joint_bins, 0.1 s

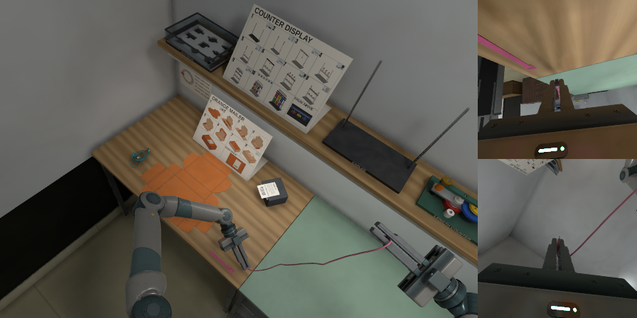R joints 96 41 -42 98 141 -44 -53, 522 -74 1673, 0 98 19, -86 10 -51, 5. L joints 65 52 -99 93 137 -51 -98, 505 166 866, -21 -79 -58, 97 -26 0, 11. Torso joints 789. Base. Camera 68 47 2308, 49 30 -82, 64 -76 11

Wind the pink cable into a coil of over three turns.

127 128 128 129 129 128 156 0 128 128 128 127 128 127 128 0 128 128 128 128
